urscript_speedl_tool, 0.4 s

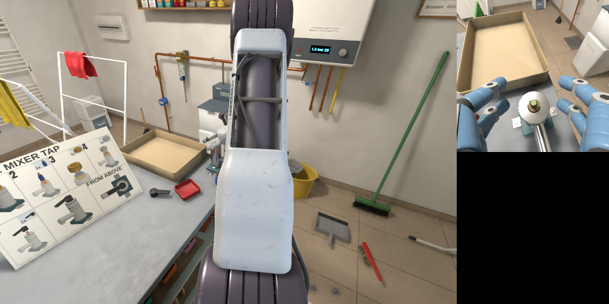R -64 492 801, -57 63 52, 68 2 73, 70, tips 18 -43 147, 18 43 146, -18 43 147, -18 -43 147. Camera 643, 0 57 82, 100 0 0

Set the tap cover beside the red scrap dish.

speedl(in_tool([-0.034, 0.004, 0.027, 0.00, 0.00, 0.00]), a=5)
rq_move(114)
set_thumb([0.000, 0.000, 0.000])
set_index([0.000, 0.000, 0.000])
set_middle([0.000, 0.000, 0.000])
set_ring([0.000, 0.000, 0.000])
